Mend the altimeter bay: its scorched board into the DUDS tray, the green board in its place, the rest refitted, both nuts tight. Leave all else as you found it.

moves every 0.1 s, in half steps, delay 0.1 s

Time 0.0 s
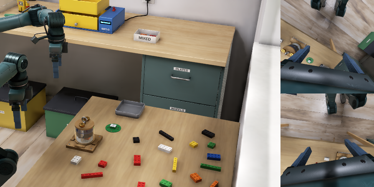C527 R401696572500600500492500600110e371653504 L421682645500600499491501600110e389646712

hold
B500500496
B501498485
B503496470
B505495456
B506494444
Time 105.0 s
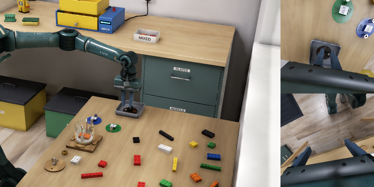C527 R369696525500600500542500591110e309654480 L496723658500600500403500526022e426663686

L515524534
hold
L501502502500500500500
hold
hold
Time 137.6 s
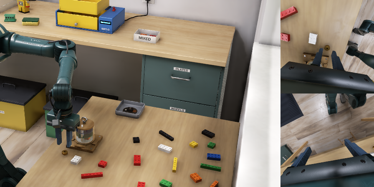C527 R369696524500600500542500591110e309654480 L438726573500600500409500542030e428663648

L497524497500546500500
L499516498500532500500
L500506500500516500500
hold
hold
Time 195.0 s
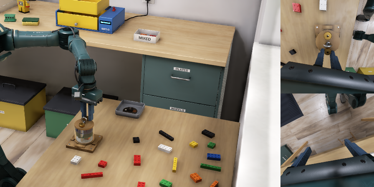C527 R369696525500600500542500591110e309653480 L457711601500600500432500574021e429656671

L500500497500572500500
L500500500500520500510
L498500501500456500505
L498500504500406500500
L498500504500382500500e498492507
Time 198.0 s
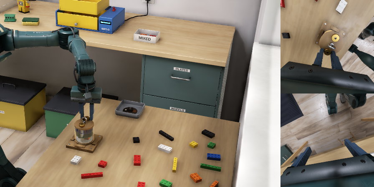C527 R369696525500600500542500591110e309654480 L456711601500600500402500481025e429656672

L497500500500426500500
L498500501500480500475
L501500502500544500500e500494500
L503500500500594500500
L504500499498618501500
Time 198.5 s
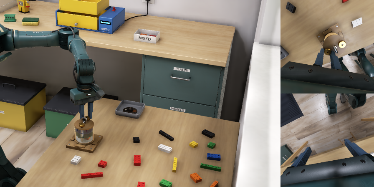C527 R369696525500600500542500591110e309654480 L455711601500600500408500461021e429655672

L504500499500622503500
L504500499501622502500
L503502497500624500500
L503502497501624502500
L503502497501614502500
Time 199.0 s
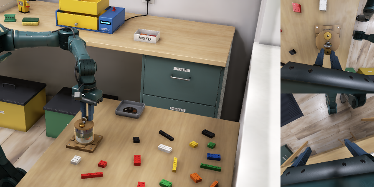C527 R369696525500600500542500591110e309654480 L457711601500600500425501566021e429657671

L502502499501572502500
L500500500500528500500
hold
hold
L498500501500450500510e500494500
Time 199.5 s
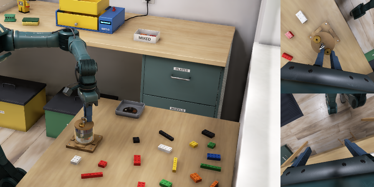C527 R369696524500600500542500591110e309654480 L457711600500600499459501591021e429657671

L497500503500402500504
L495500504500380500500
L495500504500378500500
L496500501500376500500
L496500501500378500500e500494500
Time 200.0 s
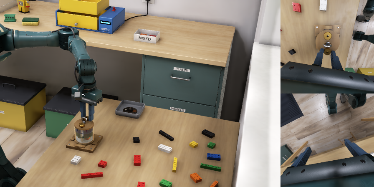C527 R369696525500600500542500591110e309653480 L456711601500600500403500525025e429656672

L494500499500378500500
L496500498500386500500
L499500498500428500500
L500500500500480500475
L501500502500544500500
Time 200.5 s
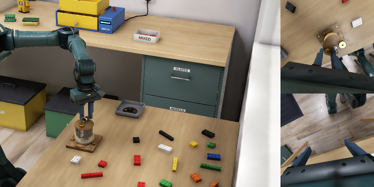C527 R369696525500600500542500591110e309653480 L455711601500600500418500442025e429656672

L503500500500594500500
L504500502500618500500
L504500499500622500500
L504500499500622500500e500496497
L503500497500622500500
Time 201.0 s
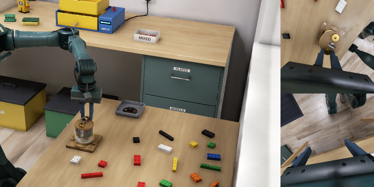C527 R369696525500600500542500591110e309654480 L456711601500600500404500526021e429656672

L503500497501622502500
L502500496501616502500
L500500497501574502500
L500500500500520500510
L497500503500456500504
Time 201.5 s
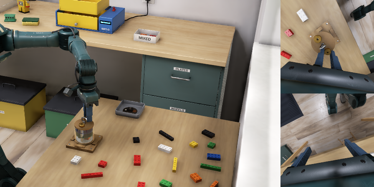C527 R369696525500600500542500591110e309654480 L457711600500600500458500591024e429656671

L497500503500406500500
L497500503500382500500
L497500503500378500500e500494500
L497500503500378500500
L496500501499378498500
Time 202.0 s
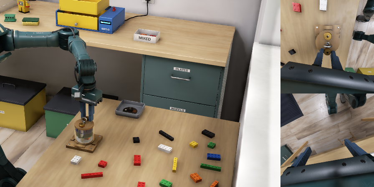C527 R369696525500600500542500591110e309654480 L456711601500600500403500525025e429656672

L494500499499376498500
L496500498500386500500
L497500500500428500500
L500500500500480500475
L501500502500544500500
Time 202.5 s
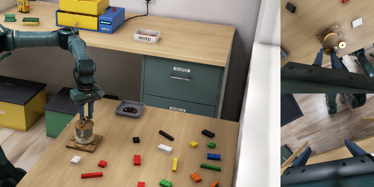C527 R369696524500600500542500591110e309654480 L455711601500600500418500442025e429656672

L503500500500594500500e500496500
L503500500500618500500
L506500501500622500500
L504500499501622502500
L503500497501622502500
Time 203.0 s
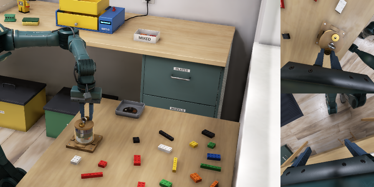C527 R369696525500600500542500591110e309653480 L456711601500600500407500537021e429656672

L503500497501622502500
L502500496501614502500
L500500497501574502500
L500500500500520500510
L497500503498456501504
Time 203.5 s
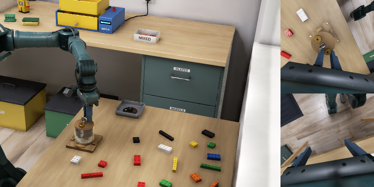C527 R369696525500600500542500591110e309653480 L457711600500600500459500591021e429657671

L498500504500406500500e500492500
L497500503500382500500
L496500501500378500500
L496500501499378498500
L496500501499378498500
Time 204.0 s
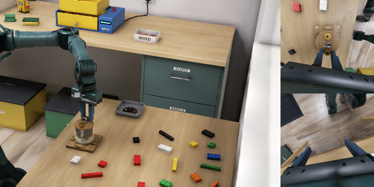C527 R369696525500600500542500591110e309654480 L456711601500600500403500525025e429656672

L496500501500378500500
L496500498500386500500
L497500497500426500500e500492497
L499500498500480500475
L501500502500544500500
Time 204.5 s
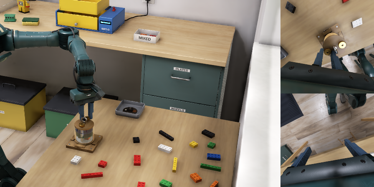C527 R369696525500600500542500591110e309653480 L455711601500600500419500442025e429655672

L503502503500594500500
L504502502500618500500
L504502502501622502500
L504502499501622502500
L504502499501622502500
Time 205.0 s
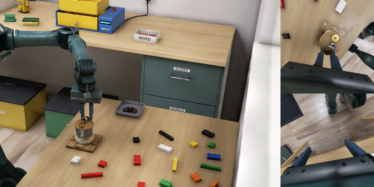C527 R369696524500600500542500591110e309653480 L456711601500600500404500526021e429656672

L503502497501624502500
L503502497501616502500
L502502499501574502500
L500502500500520500510
L498502501500454500504
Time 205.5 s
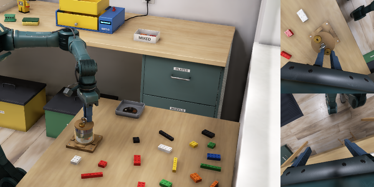C527 R369696524500600500542500591110e309653480 L457711600500600500459500591021e429657671

L498500504500404500500e500492500
L497498503500382500500
L497498503500378500500
L496500501500378500500
L496500501500378500500
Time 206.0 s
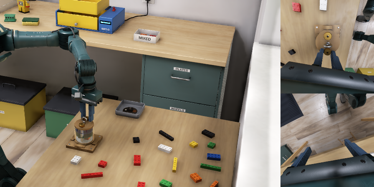C527 R369696525500600500542500591110e309654480 L456711601500600500401500514025e429656672

L494500499500378500500
L494500499499386498500
L497500500500426500500
L500500500500480500475
L503500500500544500500e500492497
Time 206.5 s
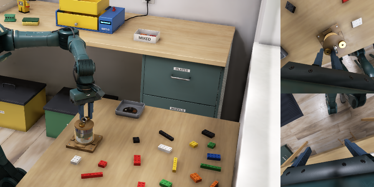C527 R369696525500600500542500591110e309654480 L455711601500600500419500442025e429656672

L503500500500596500500
L506500501500618500500
L504500499500622500500
L504500499500622500500
L503500497501622502500
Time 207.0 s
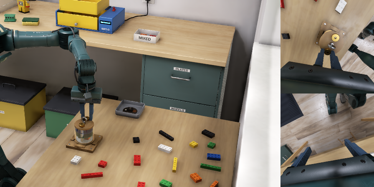C527 R369696525500600500542500591110e309654480 L456711601500600500407500537021e429656672

L503500497501622502500
L502500496500614500500
L500500497500574500500
hold
hold
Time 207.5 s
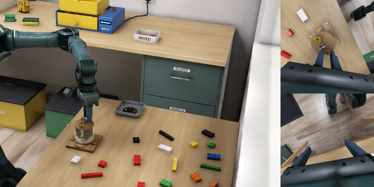C527 R369696525500600500542500591110e309654480 L457711600500600500459500591021e429657671

hold
L497500503500452500510
L497500505500402500505e500490503
L497500505500380500500
L497500503500378500500
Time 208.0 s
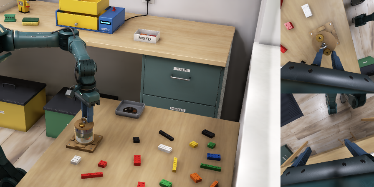C527 R369696525500600500542500591110e309654480 L456711601500600500424500564026e429656672

L496500501500378500500
L494500499499378498500
L496500498499378498500
L496500498500386500500
L499500498500426500500
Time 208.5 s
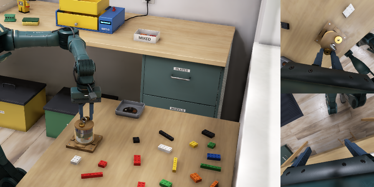C527 R369696525500600500542500591110e309654480 L455711601500600500408500461026e429656672

L500500500500480500475
L501500502500544500500
L504500502500594500500
L504500502500618500500e500496500
L504500499500622500500
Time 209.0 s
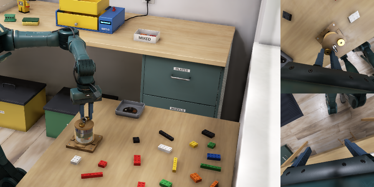C527 R369696525500600500542500591110e309654480 L456711601500600500402500483021e429656672

L504500499501622502500
L503500497501622502500
L503500497501622502500
L502500496501614502500
L500500497501574502500
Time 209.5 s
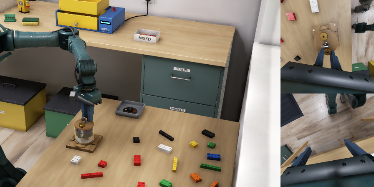C527 R369696525500600500542500591110e309654480 L457711601500600500440500580021e429657671

L500500500500522500510
L497500503500456500505
L498500504500404500500e500496503
L497500503500382500500
L497500503500378500500
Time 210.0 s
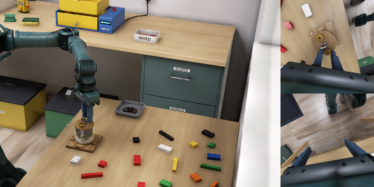C527 R369696525500600500542500591110e309653480 L456711601500600500417500555026e429656671

L494502502500378500500
L496500501499378498500e500496503
L496500501499378498500
L496500498499386498500
L496500498500428500500
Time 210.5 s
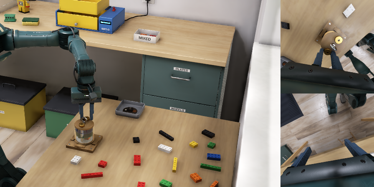C527 R369696525500600500542500591110e309653480 L455712601500600500413500452026e429656672

L499500498500480500475
L503500500500544500500
L504500502500594500500
L504500502501618502500
L504500499501622502500e501496494
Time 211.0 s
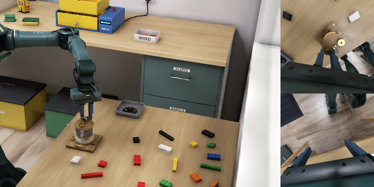C527 R369696525500600500542500591110e309653480 L456711601500600500402500482021e429657672

L504500499500622500500
L503500497500622500500
L503500497501622502500
L502500496501616502500
L500500497501574502500
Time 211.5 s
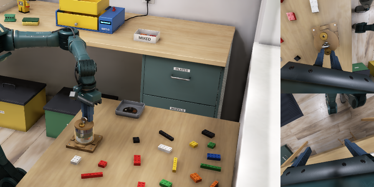C527 R369696524500600500542500591110e309654480 L457712601501600500440500580021e429657671

L497500500501520502510
L497500503501456502504
L498500504500406500500
L498500504499382498500e499496506
L497500503499378498500
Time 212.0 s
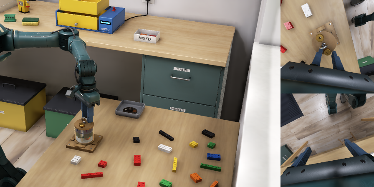C527 R369696525500600500542500591110e309653480 L456712601500600500423500564031e429657672

L496500501500378500500
L496500501500378500500
L494500499499378498500e500492500
L496500498499386498500
L497500500500426500500
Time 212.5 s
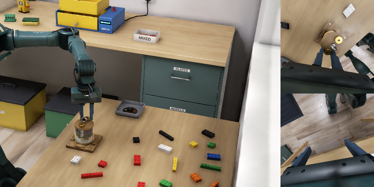C527 R369696525500600500542500591110e309653480 L455712601500600500408500461025e429655672

L500500500500480500475
L503500500500544500500
L503500500500594500500
L503500500500618500500
L503500500501622502500
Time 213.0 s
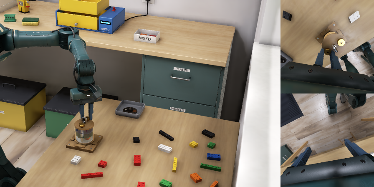C527 R369696525500600500542500591110e309653480 L456712601501600500402501482021e429656672

L504500499501622502500
L503500497501624502500
L502500496501624502500
L502500496501614502500
L500500497500572503500
